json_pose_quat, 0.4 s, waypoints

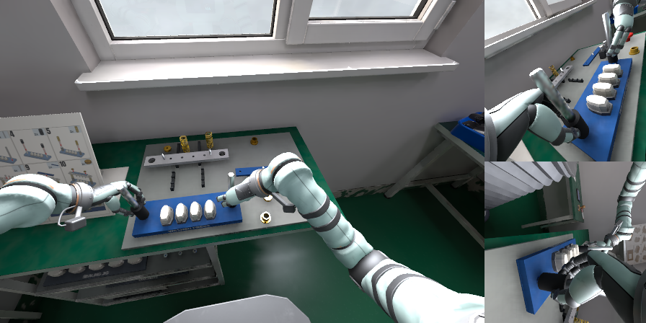R 423 -38 81, 51 14 -85, -26 97 1, 22, tips 13 21 104, 20 57 105, 4 55 105. L 428 219 85, -12 -27 -96, -86 51 -4, 20, tips 13 -21 105, 20 -55 106, 5 -51 105. Base. Head -9 41. Camera 149 -12 550, 64 -12 -76, -16 -99 2
{"right": {"position": [0.423, -0.038, 0.081], "rotation": [0.273, -0.124, 0.953, 0.040], "gripper": 0.022, "thumb": [0.013, 0.021, 0.104], "index": [0.020, 0.057, 0.105], "middle": [0.004, 0.055, 0.105]}, "left": {"position": [0.428, 0.219, 0.085], "rotation": [0.119, 0.488, -0.860, 0.089], "gripper": 0.020, "thumb": [0.013, -0.021, 0.105], "index": [0.020, -0.055, 0.106], "middle": [0.005, -0.051, 0.105]}, "base": [0.000, 0.000, 0.000], "head": [-0.161, 0.715]}

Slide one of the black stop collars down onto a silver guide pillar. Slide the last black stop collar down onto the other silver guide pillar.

{"right": {"position": [0.422, -0.038, 0.071], "rotation": [0.273, -0.123, 0.953, 0.039], "gripper": 0.007, "thumb": [0.014, 0.035, 0.101], "index": [0.019, 0.049, 0.103], "middle": [0.004, 0.050, 0.104]}, "left": {"position": [0.428, 0.219, 0.075], "rotation": [0.118, 0.490, -0.859, 0.088], "gripper": 0.004, "thumb": [0.015, -0.035, 0.101], "index": [0.018, -0.043, 0.102], "middle": [0.005, -0.050, 0.104]}}
